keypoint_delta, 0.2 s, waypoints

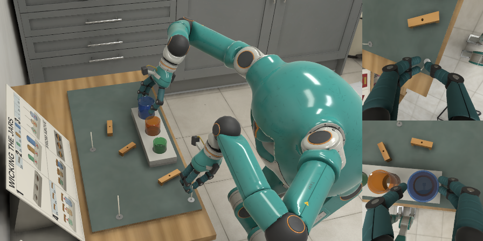R -77 954 1246, -43 88 -20, -42 0 91, 63, tips 0 -41 146, 12 39 147, -12 39 146. L 72 973 888, -33 94 3, 83 27 48, 6, tips 0 12 145, 12 -11 146, -12 -11 146. Camera 1040, 3 64 77, 100 -4 0

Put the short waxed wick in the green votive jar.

R500500500502500496498500504t500499500i500501500m500500500 L500500500495498497505501503t500496500i500504500m500504500
